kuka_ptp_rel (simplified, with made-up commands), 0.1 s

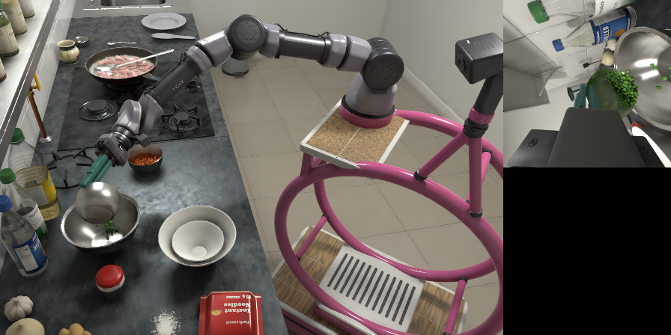R joints -35 75 42 56 58 41 -22, 620 739 190, -26 95 -15, -35 -24 -91, 4. Camera -65 1143 871, 39 -65 -65, -84 -54 4

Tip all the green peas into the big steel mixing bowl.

PTP_REL {A1 0.76, A2 1.40, A3 1.03, A4 -0.36, A5 1.11, A6 2.64, A7 -2.14}
GRIP(0.0)
